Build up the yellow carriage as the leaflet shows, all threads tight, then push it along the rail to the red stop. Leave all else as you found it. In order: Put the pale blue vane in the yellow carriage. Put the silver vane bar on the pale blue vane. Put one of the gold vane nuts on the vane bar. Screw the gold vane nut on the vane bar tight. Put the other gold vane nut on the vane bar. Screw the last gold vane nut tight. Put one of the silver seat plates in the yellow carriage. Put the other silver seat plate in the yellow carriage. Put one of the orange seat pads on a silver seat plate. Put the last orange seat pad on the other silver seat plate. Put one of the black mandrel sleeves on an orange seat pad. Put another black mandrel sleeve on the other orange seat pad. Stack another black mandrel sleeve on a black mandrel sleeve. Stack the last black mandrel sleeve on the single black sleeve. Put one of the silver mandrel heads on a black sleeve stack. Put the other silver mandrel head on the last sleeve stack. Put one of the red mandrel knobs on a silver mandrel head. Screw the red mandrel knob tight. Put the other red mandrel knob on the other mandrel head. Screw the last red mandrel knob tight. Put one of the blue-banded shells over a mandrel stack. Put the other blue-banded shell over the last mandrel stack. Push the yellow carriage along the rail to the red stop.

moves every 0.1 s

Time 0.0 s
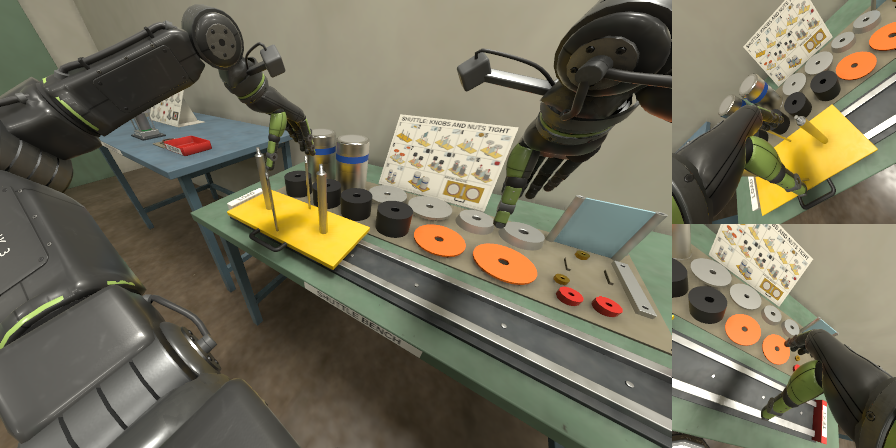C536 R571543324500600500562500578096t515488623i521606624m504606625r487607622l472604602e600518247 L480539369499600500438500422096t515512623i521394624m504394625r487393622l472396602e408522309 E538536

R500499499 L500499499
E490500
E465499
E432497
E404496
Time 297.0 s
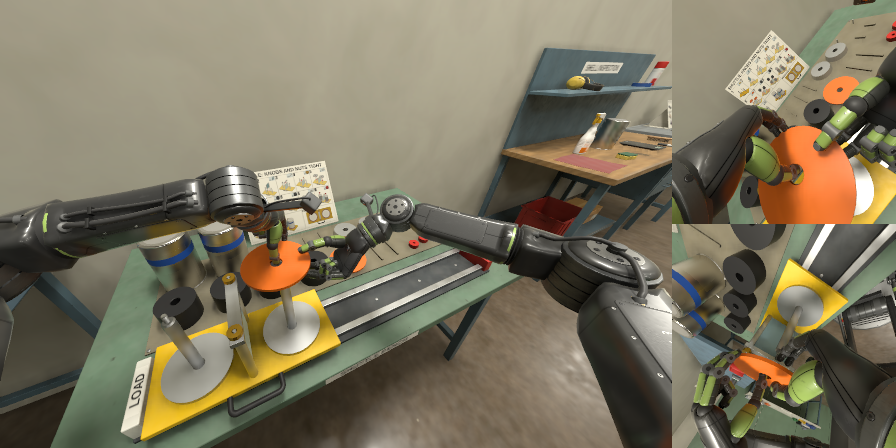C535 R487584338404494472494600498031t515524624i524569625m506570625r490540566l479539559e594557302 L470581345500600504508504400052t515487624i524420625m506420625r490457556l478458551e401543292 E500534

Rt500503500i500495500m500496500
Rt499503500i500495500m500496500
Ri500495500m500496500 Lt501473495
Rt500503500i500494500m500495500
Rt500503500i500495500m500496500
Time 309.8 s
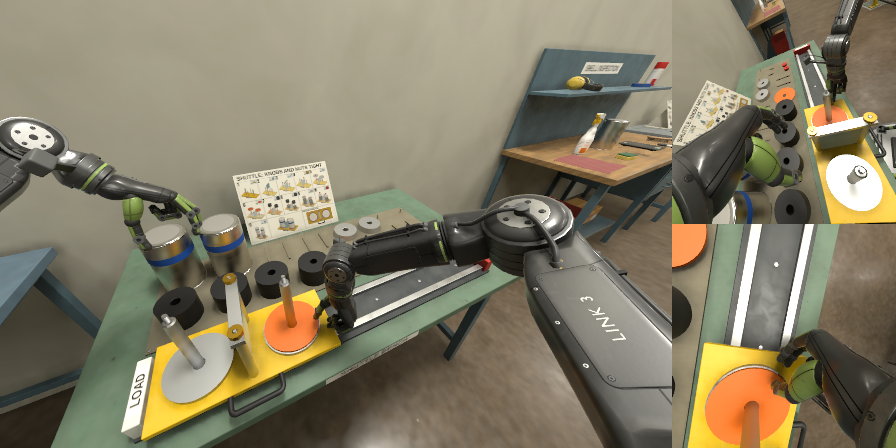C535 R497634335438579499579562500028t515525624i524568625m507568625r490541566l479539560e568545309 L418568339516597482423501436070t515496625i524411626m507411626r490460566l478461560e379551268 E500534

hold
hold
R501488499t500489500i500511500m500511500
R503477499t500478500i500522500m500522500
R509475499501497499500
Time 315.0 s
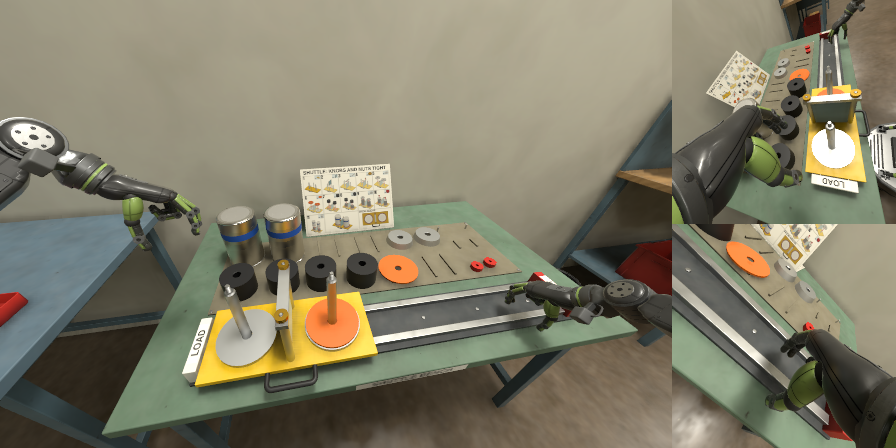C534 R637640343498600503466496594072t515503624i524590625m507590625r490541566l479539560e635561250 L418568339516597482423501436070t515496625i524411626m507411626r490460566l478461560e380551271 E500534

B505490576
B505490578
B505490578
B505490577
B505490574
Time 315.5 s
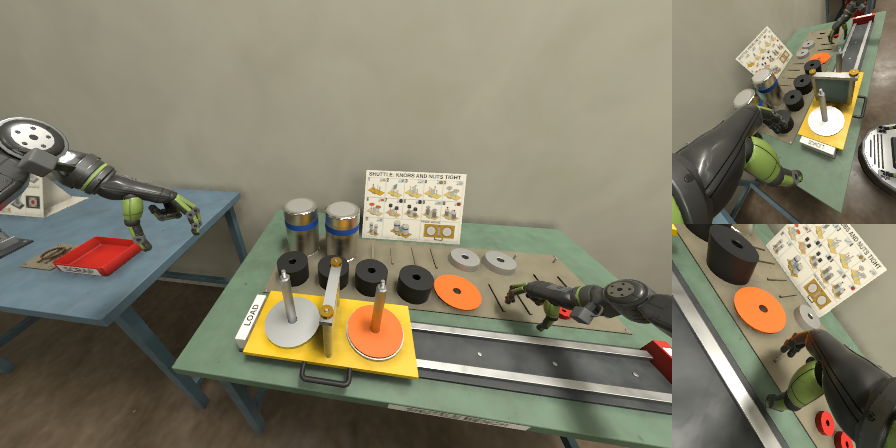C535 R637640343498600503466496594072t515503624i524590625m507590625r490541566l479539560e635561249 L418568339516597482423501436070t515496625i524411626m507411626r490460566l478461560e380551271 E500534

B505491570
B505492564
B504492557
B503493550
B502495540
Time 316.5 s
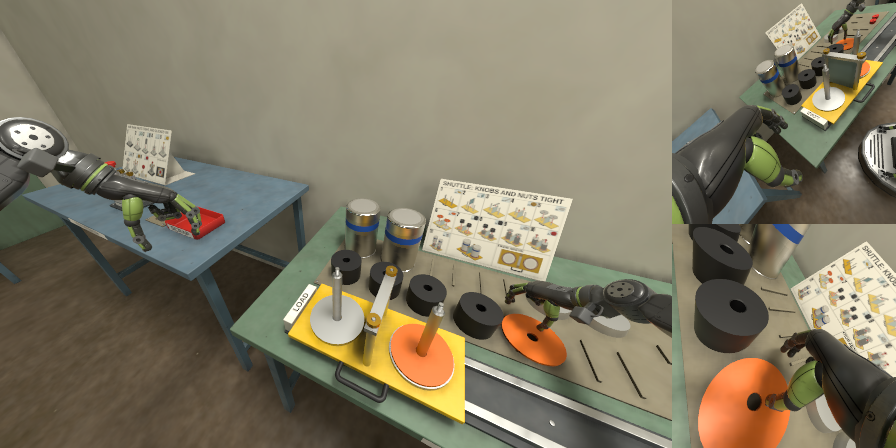C535 R637640343498600503466496594072t515503624i524590625m507590625r490541566l479539560e635561253 L418568339516597482423501436070t515496625i524411626m507411626r490460566l478461560e379551268 E500534

hold
hold
R500500499
R498504496
R496509493500501500500
R497514494
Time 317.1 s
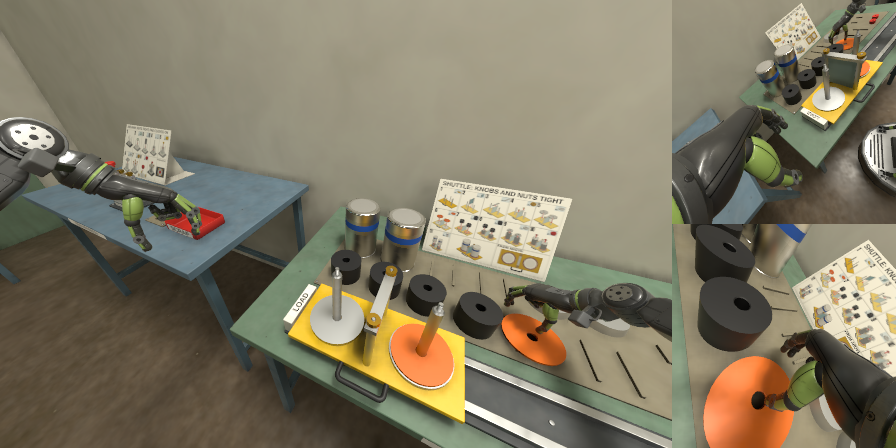C535 R636643342498600503466496594072t515503624i524590625m507590625r490541566l479539560e635562253 L418568339516597482423501436070t515496625i524411626m507411626r490460566l478461560e379551268 E500534

R499516497
R499516499
R500513499500500499500
R500507499
R500501499
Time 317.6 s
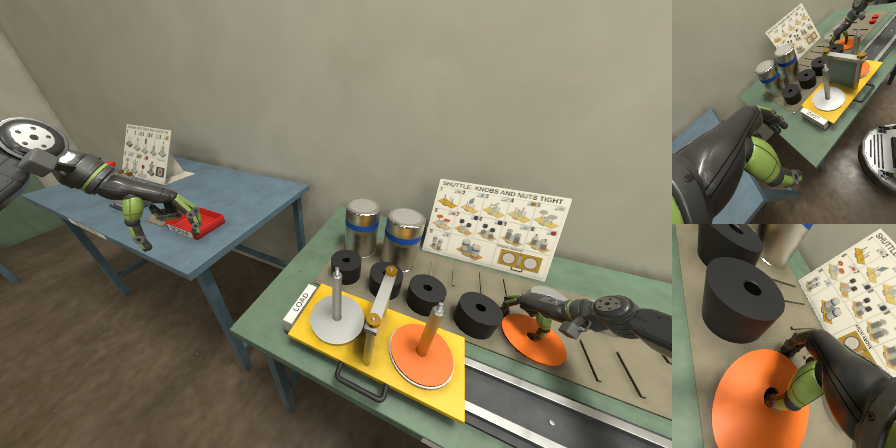C535 R636650341499600503466497594072t515503624i524590625m507590625r490541566l479539560e634565255 L418568339516597482423501436070t515496625i524411626m507411626r490460566l478461560e379551268 E500534

R499499499
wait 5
R499499499
hold
hold
Rt500506500i500494500m500494500
Rt500512500i500488500m500488500
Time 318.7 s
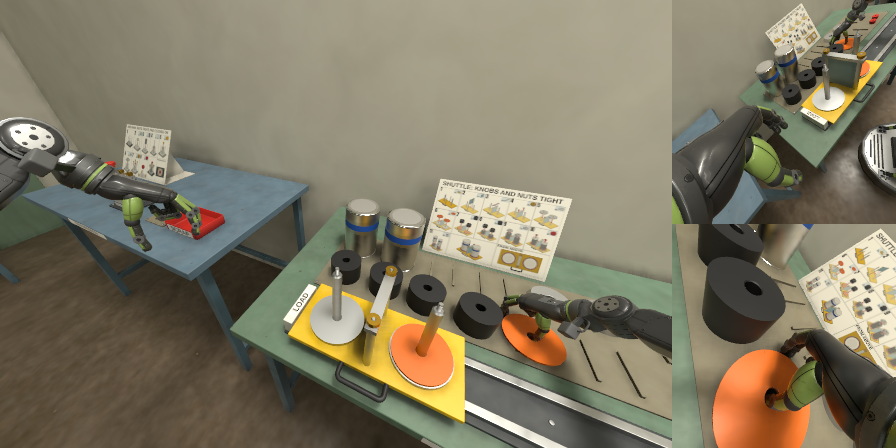C535 R636650341499600503467497594071t515504624i524589625m507589625r490541566l479539560e634565255 L418568339516597482423501436070t515496625i524411626m507411626r490460566l478461560e379551268 E500534

Rt500512500i500488500m500488500
Rt500511500i500489500m500490500
Rt500500499i500499500m499500500
Rt500510499i499496500m500497499r500500499l500500499
Rt501521497i499492499m500492498r500500497l501500497
Rt502527496i499488498m500488497
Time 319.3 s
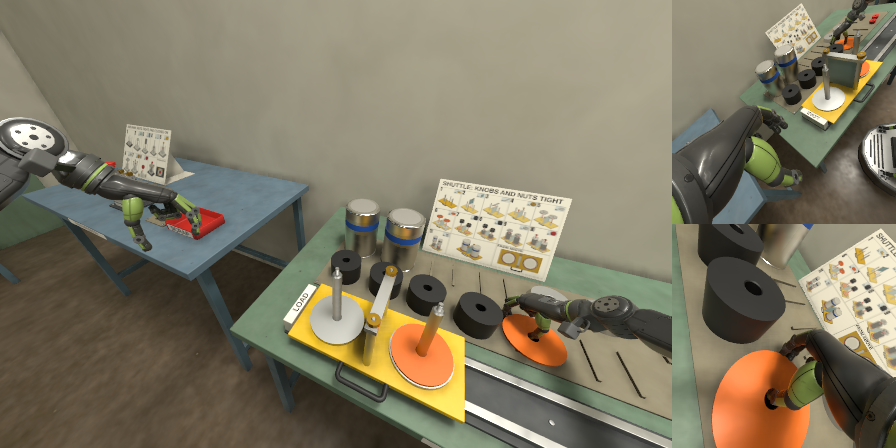C535 R636650341499600503467497594053t515512624i524580626m506580625r490541564l479539558e634565255 L418568339516597482423501436070t515496625i524411626m507411626r490460566l478461560e379551268 E500534

Rr500500497
Rt502527495i499485498m500486497r500500497l501500497
hold
Rr500500497
Rr500500497l500500498
R499497499 L500499499t500495500i500505500m500506500
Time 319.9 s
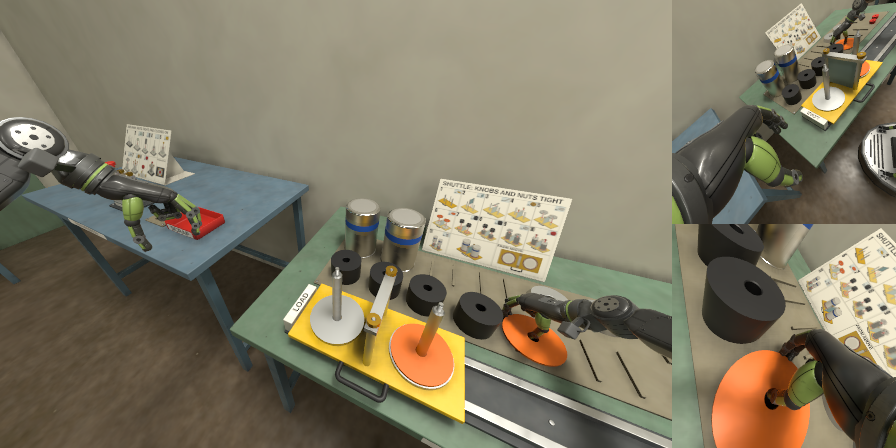C535 R636650341499600503467497594052t515512624i524579625m507579625r490540559l479539554e634565255 L418568339516597482423501436070t515496625i524411626m507411626r490460566l478461560e379551268 E500534

R500488499r500501497l500501498 L503500500497498500500t500489500i500511500m500512500
R500477499 L506501500494495499500t500489500i500511500m500512500
R499465500 L509502501492493499500t500490500i500512500m500511500
R500457499i498486498r499501499l500501499 L511503502490492499500t500491500i500505500
R500451499 L512503502488491499500t500497500i500505500
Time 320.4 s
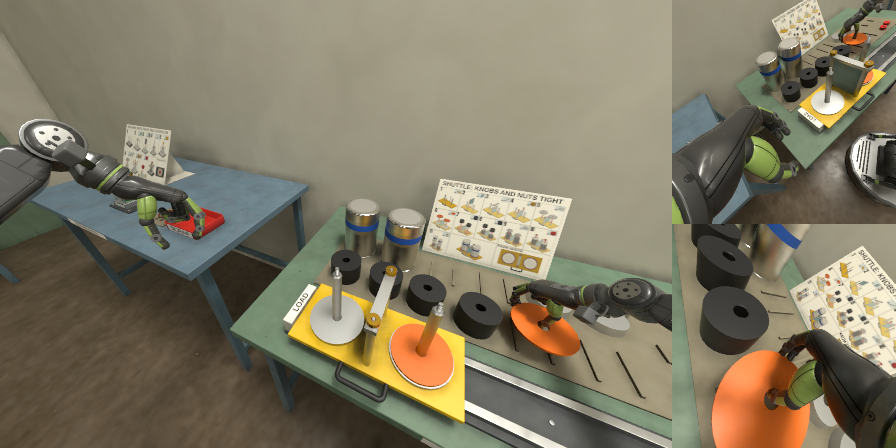C535 R636634341499600503467497594052t515512624i524579625m507579625r490542557l479540552e636560250 L423569340521593470431492428040t515481625i524425626m507427626r490460566l478461560e381550271 E500534

R499448499 L514504502487490499500t500497500
R496448499t502528495r500501499l500501499 L514504503486489499500i500503499m500502499
R494452499 L514504503486489499500t501491498i499506499m500505498r500499498l501499498
R489456500500501500500 L514504502487489499500t500498500i499500500m500500499r500500501l501500500
R485459500 L514504502487489499500i500499500m500499500r500500501
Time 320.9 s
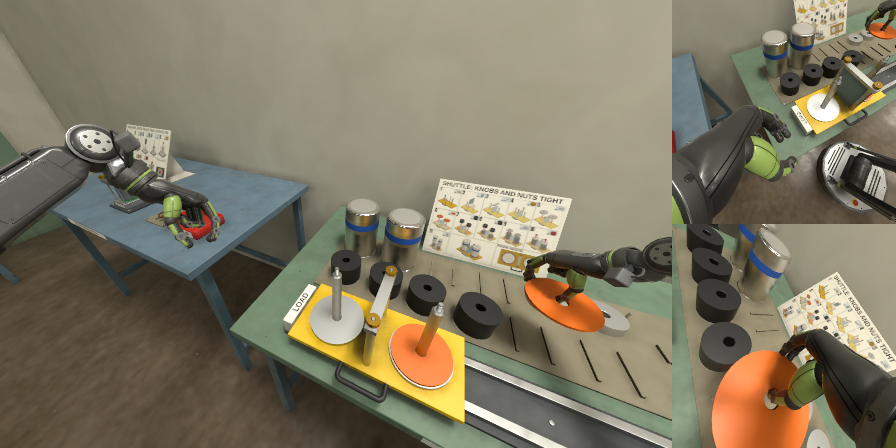C535 R633609341499600504468496595052t515512624i524579625m507579625r490542556l478542551e637556243 L431571341531582452446473420031t515476624i523430625m507429624r490460565l479461559e385550277 E500534

R480464500500502501500 L514504502487490499500l500500501
R476468500 L513505502487490499500
R471473500500502500500 L513505502486489498500
R466477501499503500500 L514505502486489498500
R461481501499504500500 L514505502487489499500e507497508
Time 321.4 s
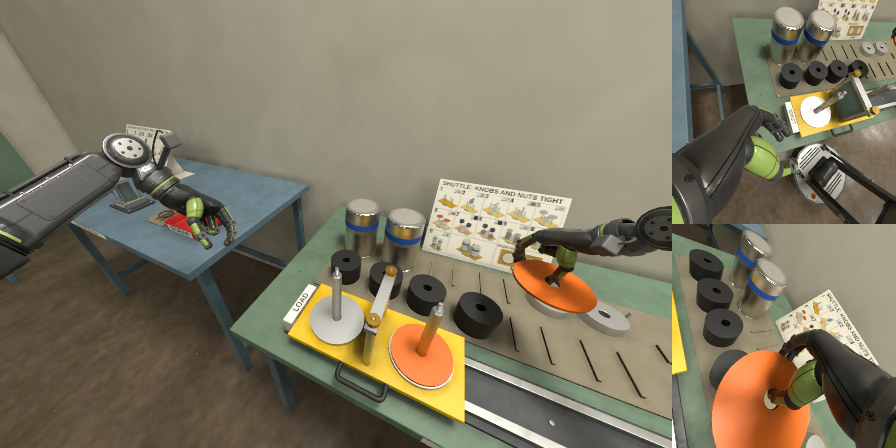C535 R618594342499600503473497596052t515512624i524579625m507579625r490542556l478542551e637554243 L440574343544566439462453421035t515478625i524428625m507428625r490460566l479461560e389551283 E500534

R456485502500504500500 L514505501487490499500
R452488502500504500500 L514504501487490499500
R450492501500505500500e495492517 L513505501486489499500
R448494502500505501500e494488521 L513505501486489498500
R447494502500505501500e492491527 L513505501487489498500
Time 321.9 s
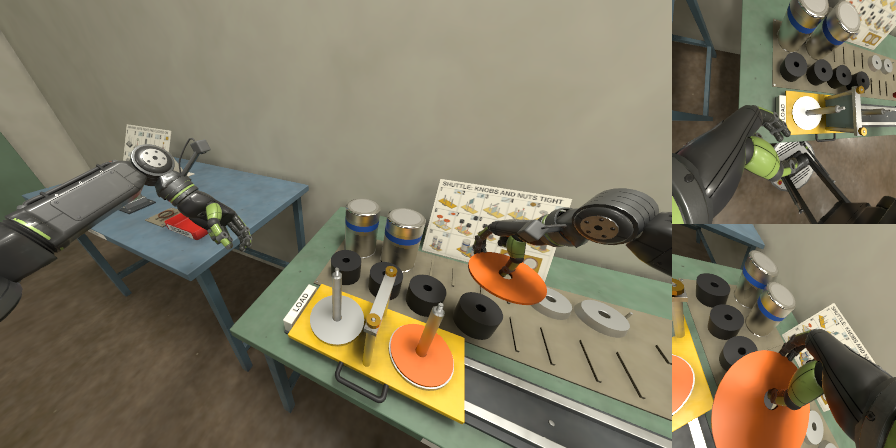C535 R591590344499600504481496598052t515512624i524579625m507579625r490542556l478542551e635551251 L448576344558548434475433430035t515478625i524428625m507428625r490460566l479461560e392551287 E500534

R447495501499505500500e489492532 L514505501487489499500
R447495502500505500500e486491535 L514504501487490499500
R447495502500505500500e483489537 L514504501486490499500
R447495501500505501500e479487538 L514504500486489499500
R448494502500505501500 L514505500487489499500
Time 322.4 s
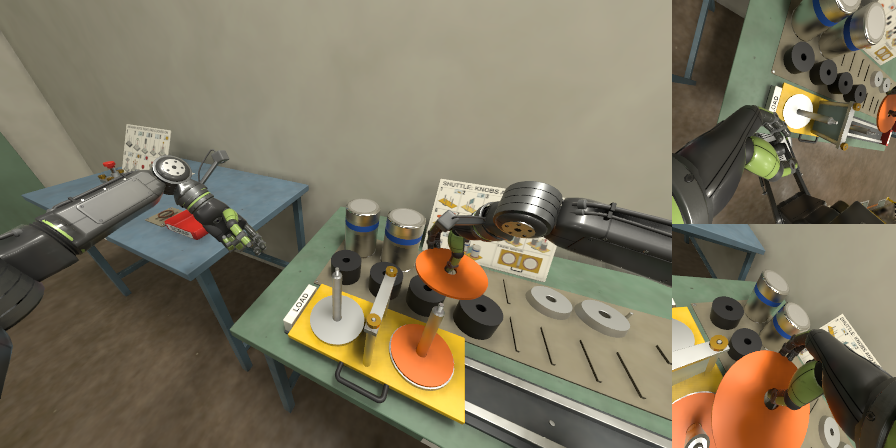C535 R562588345500600504491496600052t515512624i524579625m507579625r490542556l478542551e627545270 L457578345572529437486417446035t515478625i524428625m507428625r490460566l479461560e395553289 E500534

R448494502500505500500 L514505500487489498500
R447494501499505500500 L514504500487489498500
R448495501499505500500e462486538 L515504500486490499500
R448495502500505501500e459487535 L515505499486490499500
R449494502500505501500e455490533 L515504499487489499500
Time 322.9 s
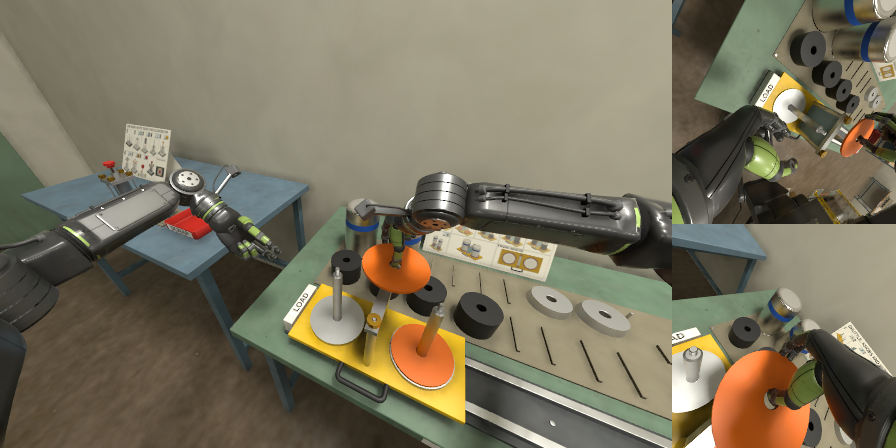C535 R534585347500600503501497600052t515512624i524579625m507579625r490542556l478542551e608538290 L466581346585511448493406467035t515478625i524428625m507428625r490460566l479461560e397556291 E500534

R449495501500505500500e452490530 L514504499487489499500
R449495501500505500500e451491526 L515504499486489499500
R455495501500504500500e455494520 L515504500486489499500
R463496500500503500500e462496514 L515504500487490499500
R476501500501502501500 L514503499489491499500
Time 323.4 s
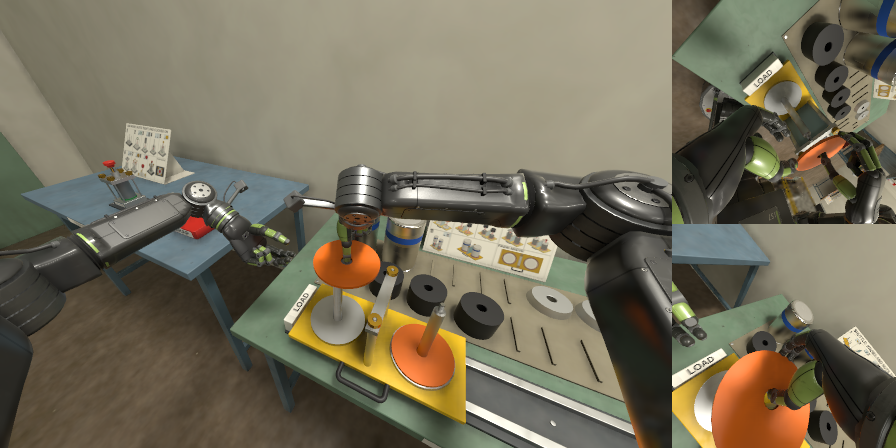C535 R510583348501600504508496600052t515512624i524579625m507579625r490542556l478542551e584534303 L474583347594498465495401492035t515478625i524428625m507428625r490460566l479461560e398558291 E500534

R489506499501501501500t503528495 L513502498490492499500
R498505499 L510501498492494499500
L508501499495496499500
L504500500498498500500
L501499499499499500500
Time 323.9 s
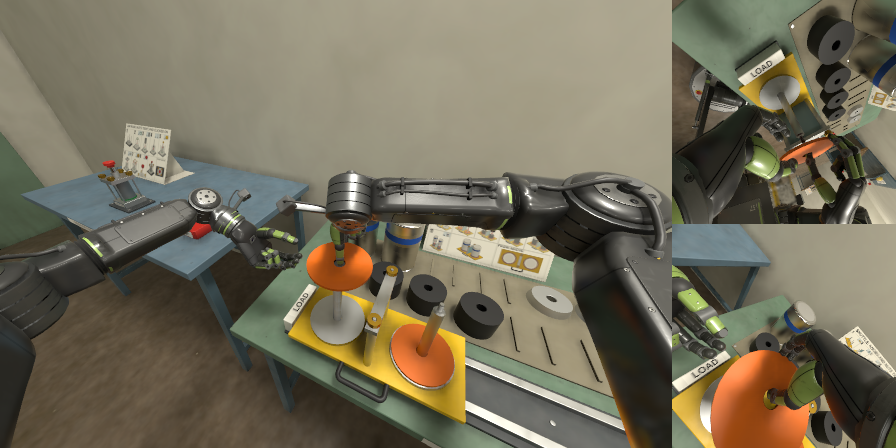C535 R508585348500600504509496599052t516512624i524579625m507579625r490542556l478542551e581535304 L478584348596493473494400502035t515478625i524428625m507428625r490460566l479461560e398559291 E500534

hold
hold
hold
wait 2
R503499498
hold
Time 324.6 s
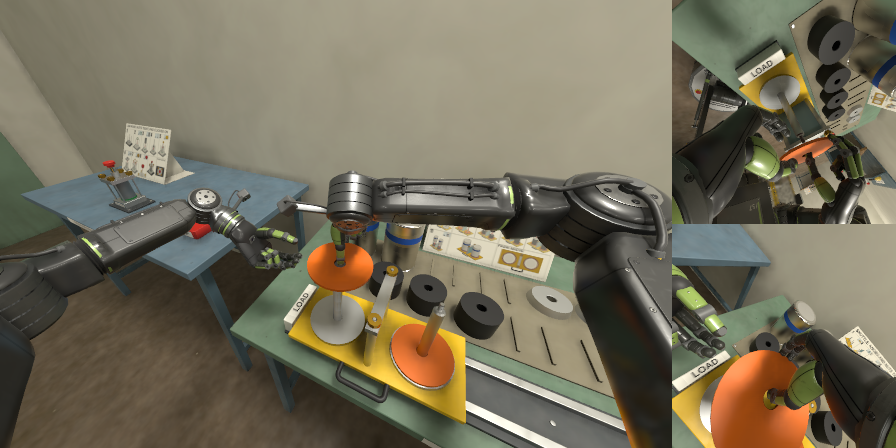C535 R508585348500600504509496599052t516512624i524579625m507579625r490542556l478542551e581535304 L478584348596493473493400502035t515478625i524428625m507428625r490460566l479461560e398559291 E500534

hold
hold
L507500491501500500500
L513501485502500500500
L517501486502500500500e497498497
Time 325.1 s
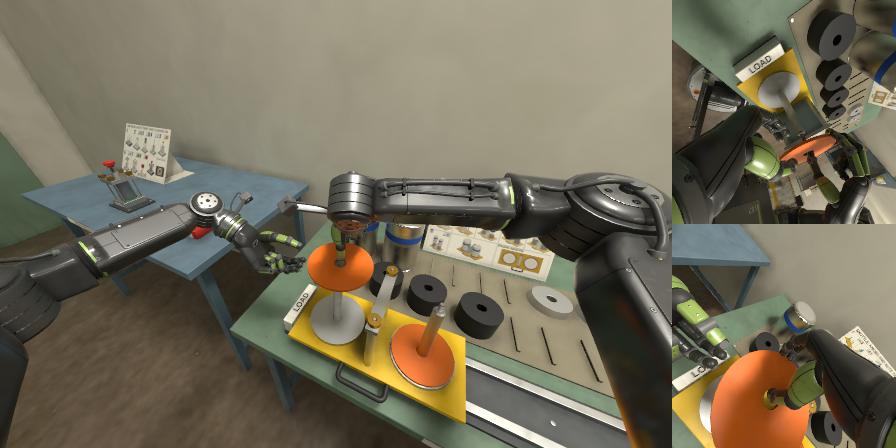C535 R508585348500600504509496599052t516512624i524579625m507579625r490542556l478542551e581535304 L481584344596493473493400500035t515478625i524428625m507428625r490460566l479461560e397560290 E500534

L520500490
L520499493
L518499494
L511499496
hold
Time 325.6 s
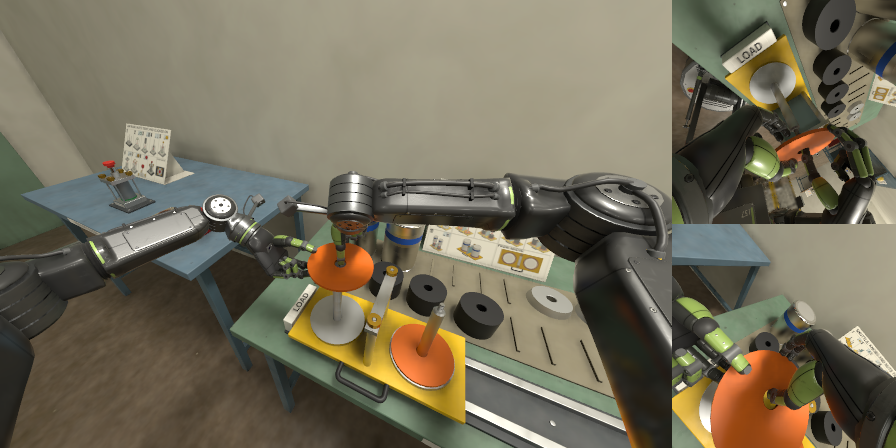C535 R508586348500600504509496599052t516512624i524579625m507579625r490542556l478542551e581535304 L489585342596494473493400500035t515478625i524428625m507428625r490460566l479461560e398559291 E500534

hold
hold
Lt500494500i500504501m500504501
hold
Rt501528495 Lt500494500i500504500m500505500
Lt500495500i500506500m500506500
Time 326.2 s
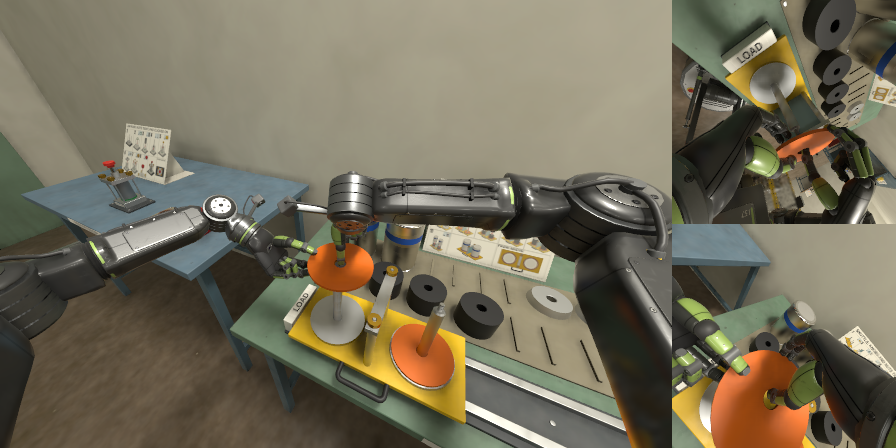C535 R508586348500600504509496599052t516512624i524579625m507579625r490542556l478542551e581535304 L489585342596494473493400500025t515473625i524432626m507432626r490460566l479461560e398559291 E500534

Lt500495500i500506500m500506500
Lt500495500i500505500m500506500
Lt500495500i500506500m500506500
Lt500495500i500506500m500506500
Lt500495500i500506500m500506500
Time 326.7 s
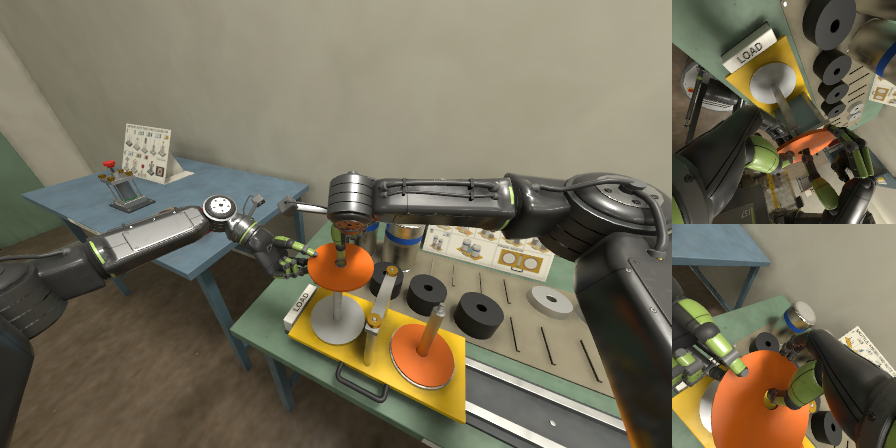C535 R508585348500600504509496599052t515512624i524579625m507579625r490542556l478542551e581535304 L489585342596494473493400500008t515465625i524441626m507442626r490460566l479461560e398559291 E500534

Lt500495500i500507500m500506500
Lt500495500i500507500m500506500
Lt500498499i500504499m500502499
Lt501490496i499504497m499504497r500500499l500500499
Lt502481492i498507496m499507495r500500497l500500497
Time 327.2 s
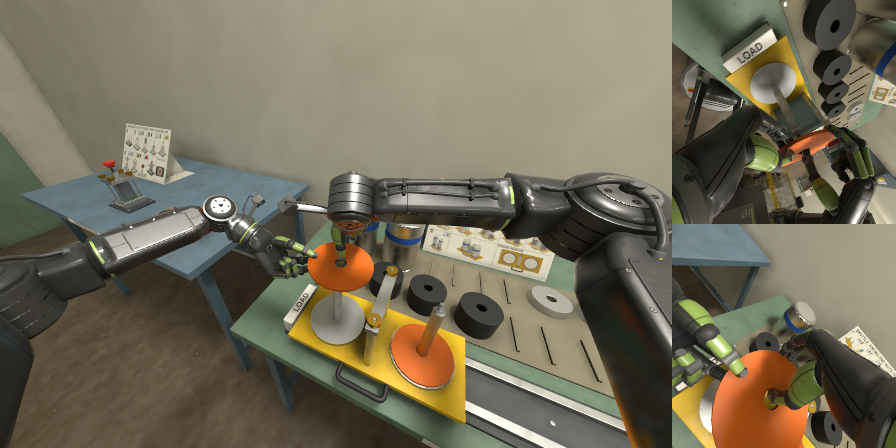C535 R508585348500600504509496599052t515512624i524579625m507579625r490542556l478542551e581535304 L489585342596494473493400500002t515463624i524445626m506445626r490460566l479461559e398559291 E500534

Lt502477490i497510495m499510494l501500497
Lt502479492r500500497
Lr500500497l501499498
Lm499510495l501500498
Lr500500497l500500498
R501499499t501521497i499489499m500490498 Lr500500497l500500498
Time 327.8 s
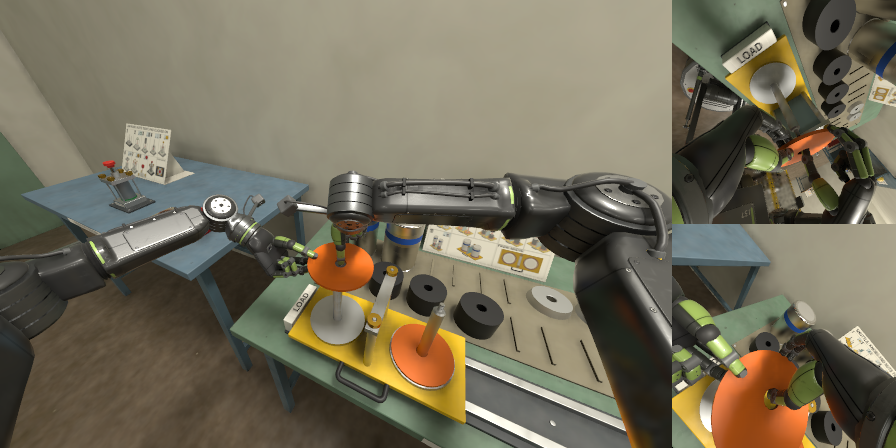C535 R508585348500600504509496599052t516512624i524579625m507579625r490542556l478542551e581535304 L489585342596494473493400500001t515461624i524445625m507445625r490460560l479460555e398559291 E500534

Rt500507500i500496500m500497500
Rt500499500i500501500m500501500 Lr500499497l500499498
Rt500497500i500503500m500503500
Rt500496500i500505500m500505500
Rt500492500i499510500m500510500r500500503l500498504 Lr500499499l500499498
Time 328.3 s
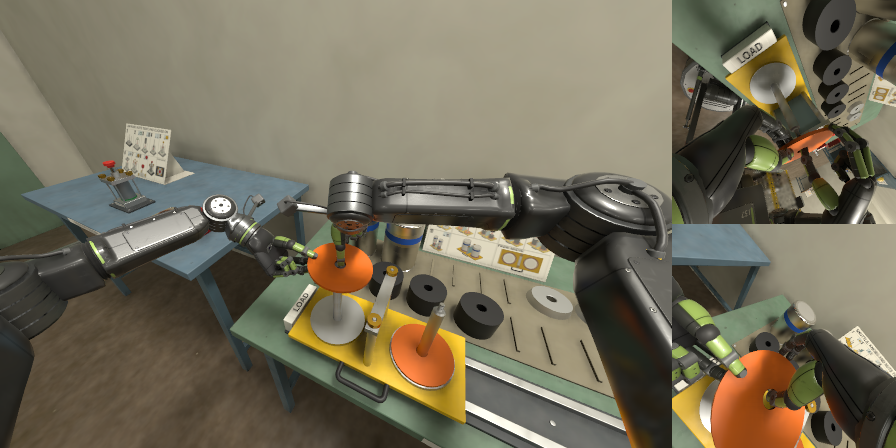C535 R508585348500600504509496599060t516508625i524583626m507583625r490542556l478542551e581535304 L489585342596494473493400500001t515462624i524445625m507446625r490459557l479459552e398559291 E500534

Rt500494500i499508500m500508500r500499504l500499503
Rt500497500i499504500m500505500r500498507l501498506
Rr500499504 Lt502479491r499499499
Rr500500504l500500503
Rr500500502l500500502
Rr500500502l500500502
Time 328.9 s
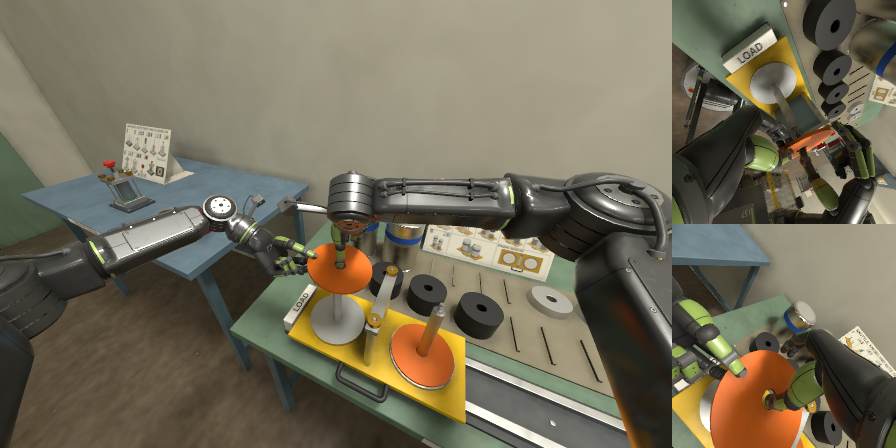C535 R508585348500600504509496600071t515504625i523589626m507590626r490541564l478540558e581535304 L489585342596494473493400500001t515462624i524445625m507446625r490458556l478459551e398559291 E500534

Rr500500502
Rr500500502
Rr500499501l500500501
R501497499r500499501
R501488499
R502478498
R507473497500498500500
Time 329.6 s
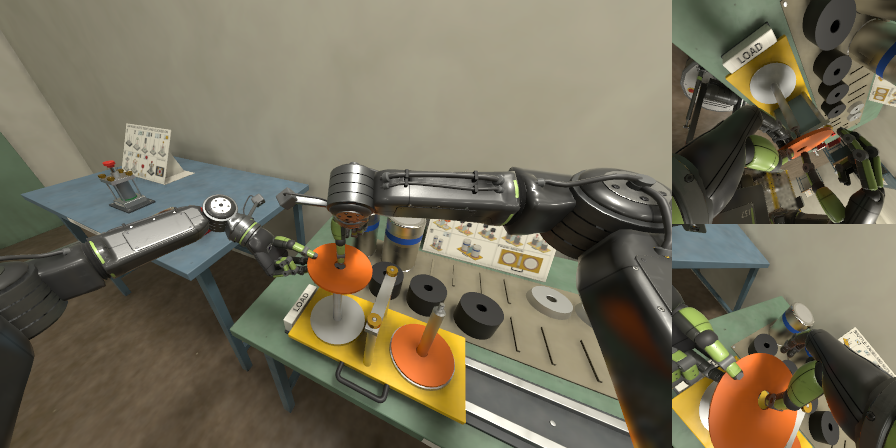C535 R508581348500600504509496599071t516504625i523589626m507590626r490540566l478539560e581533303 L489585342596494473493400500001t515462624i524445625m507446625r490458556l478459551e398559291 E500534

R515472497499495501500
R531480496498490502500e536498485
R545490494498486503500e553506477
R552495494498484504500
R551496493498483504500
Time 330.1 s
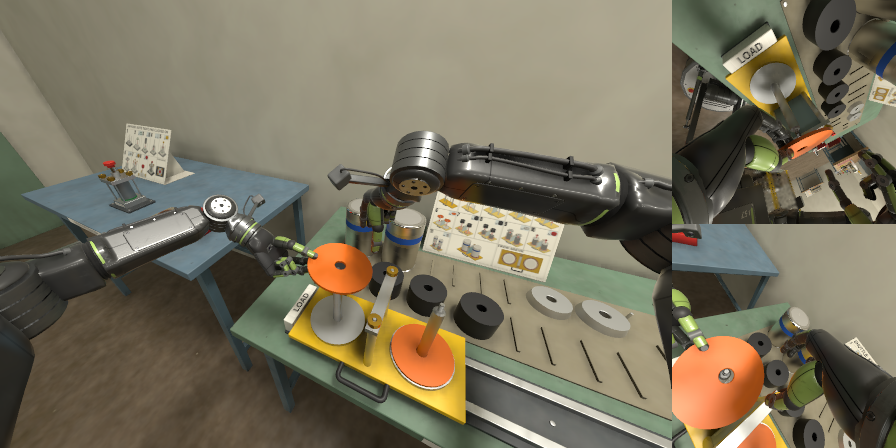C535 R526572346495600500489499599071t516504625i523589626m507590626r490540566l478539560e603534294 L489585342596494473494400500001t515462624i524445625m507446625r490458556l478459551e398559291 E500534

R550496493498483504500
R550496493498483504500
R550496493498483503500
R550496494498483503500e527513468
R550496494497482504500e521512472
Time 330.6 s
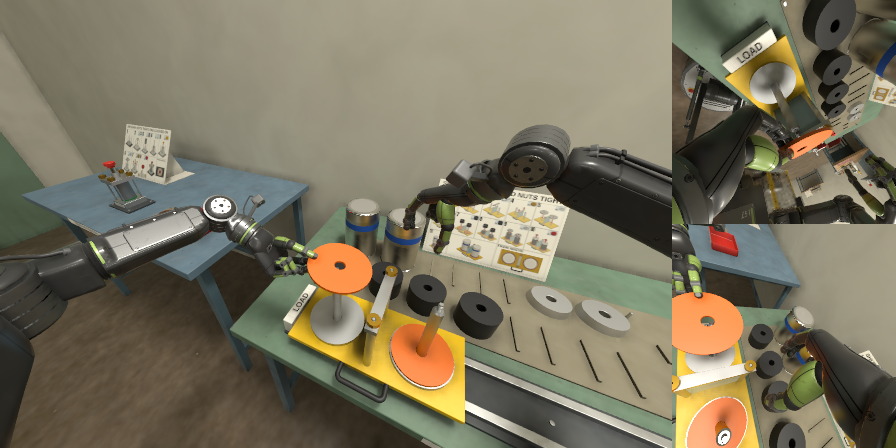C535 R553571342489599494458501591071t516504625i523589626m507590626r490540566l478539560e624544275 L489585342596494473494400500001t515462624i524445625m507446625r490458556l478459551e398559291 E500534

R550496494497482504500e516510476
R549496494498483503500
R547496493498483503500
R542497493498485503500
R536497495499487502500
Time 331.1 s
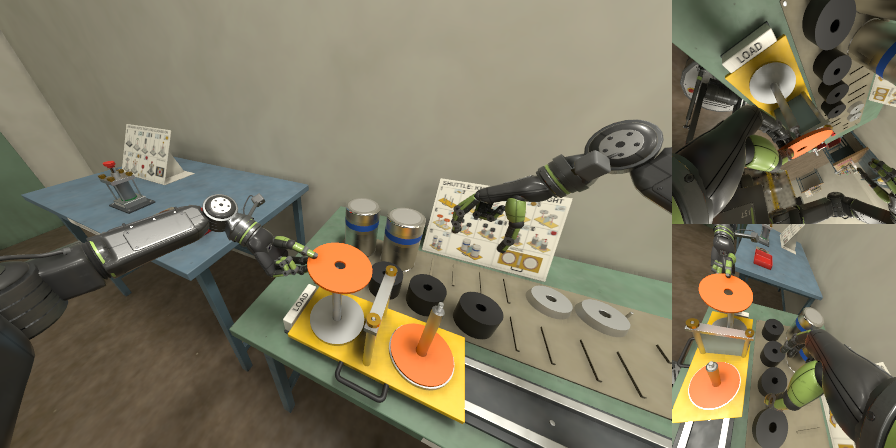C535 R579569339484598485432501573071t516504625i523589626m507590626r490540566l478539560e630548265 L489584342596494473494400500001t515462624i524445625m507446625r490458556l478459551e398559291 E500534

R528497496499490501500
R519498497499493501500
R509499498499496500500
R502499498
Lm499509496r500499500
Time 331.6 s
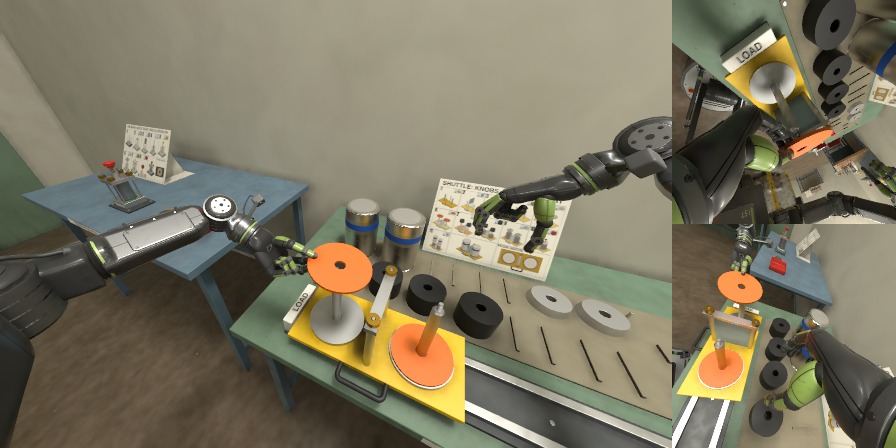C535 R589569338485597481424500564071t516504625i523589626m507590626r490540566l478539560e630549265 L489585342596494473494400500001t515462624i524445625m507446625r490458556l478459551e398559291 E500534

hold
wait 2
R498499499
R497499499
R497498499
R498498499
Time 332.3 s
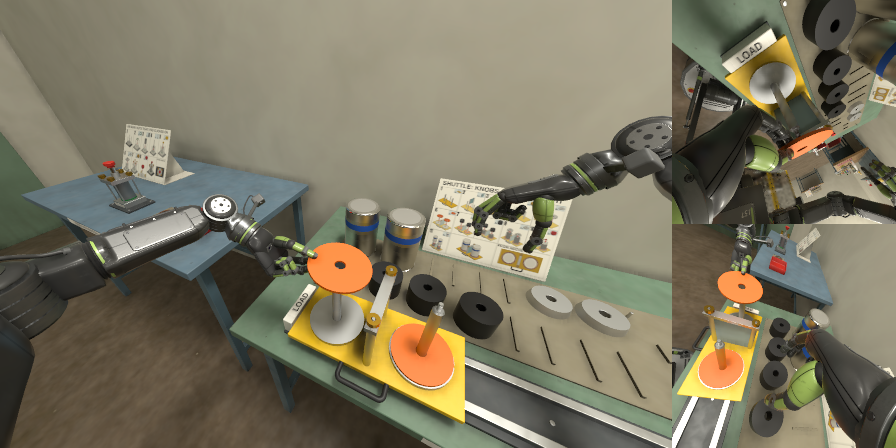C535 R588569338485597481424501565071t516504625i523589626m507590626r490540566l478539560e630549266 L489585342596494473494400500001t515462624i524445625m506445625r490457556l478459551e398559291 E500534

hold
R499499499
L499500500500500498500
L497506503499500493500
L495512505497500490500
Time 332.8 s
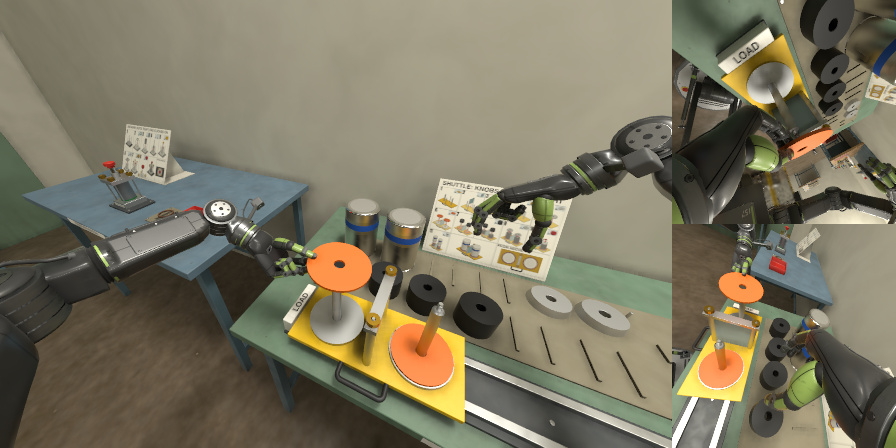C535 R588569338485597481424501565071t516504625i523589626m507590626r490540566l478539560e630549266 L488586343596487473487401501001t515462624i524445625m506445625r490457556l478459551e398562291 E500534

L496514504497500491500
L497513503498500493500e505521500
L498514500
L499512499
L500506499
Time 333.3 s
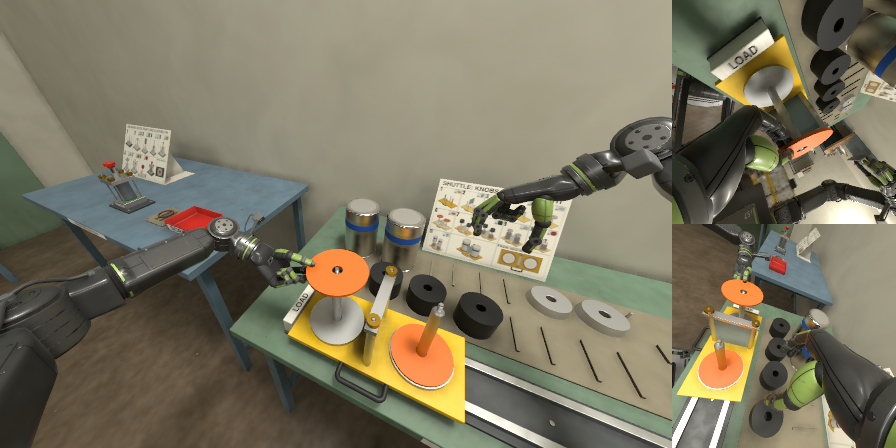C535 R588569338485597481424501565071t516504625i523589626m507590626r490540566l478539560e630549265 L487594345594479474480402504001t515461624i524445625m506445625r490457556l478459551e399571291 E500534

hold
L499499499
hold
hold
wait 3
L498499498
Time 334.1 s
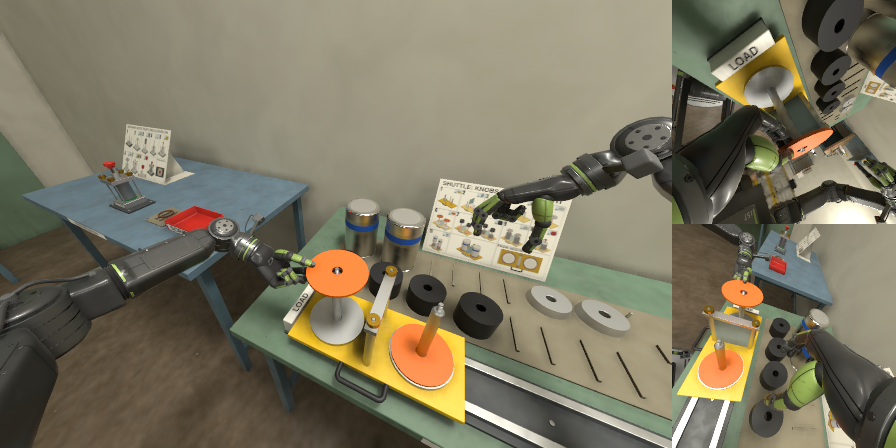C535 R588569338485597481424501565071t516504625i523589626m507590626r490540566l478539560e630549265 L487594345594480474480402504001t515461624i524445625m506445625r490457556l478459551e399571291 E500534

hold
hold
L499498499
hold
L499499499
L499502499
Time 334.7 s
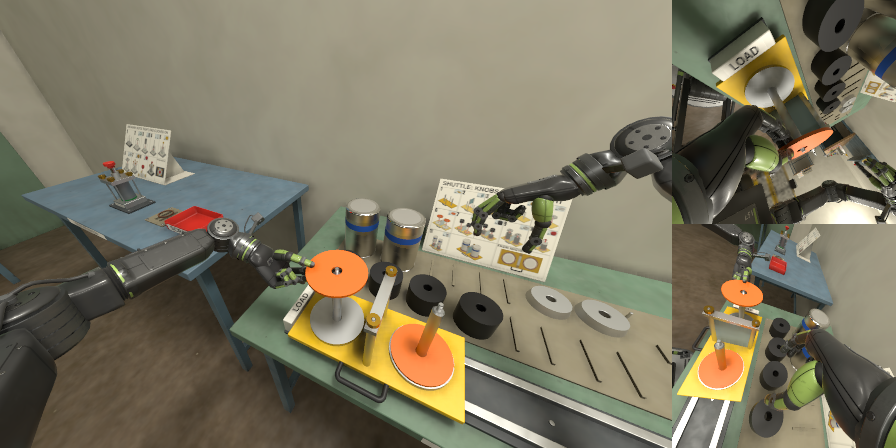C535 R588569338485597481424501565071t516504625i523589626m507590626r490540566l478539560e630549265 L487594344594480474480402504001t515461624i524445625m506445625r490457556l478459551e399571291 E500534

L499504499
L499504499
L500505499
L500505499
L500504499
